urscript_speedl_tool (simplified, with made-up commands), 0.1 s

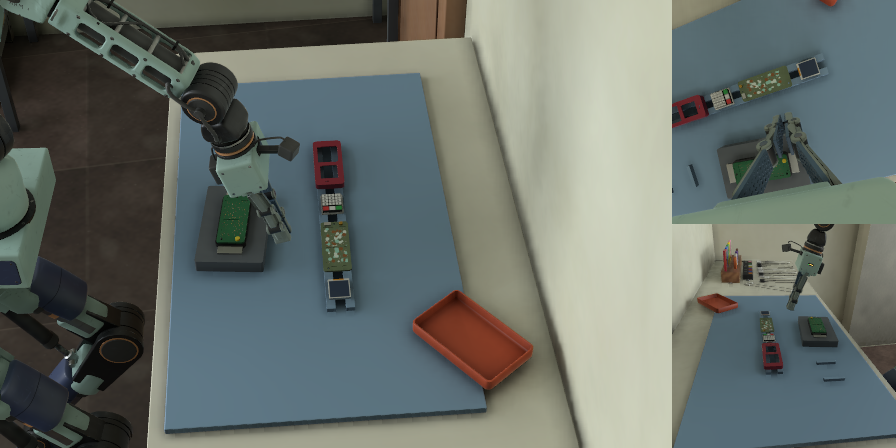R -115 1230 1254, 30 95 0, 0 0 -100, 5. Camera 1319, -2 70 72, 100 2 0

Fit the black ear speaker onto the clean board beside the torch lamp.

speedl(in_tool([-0.181, -0.048, -0.041, -0.02, 0.01, 0.12]), a=5)
rq_move(250)
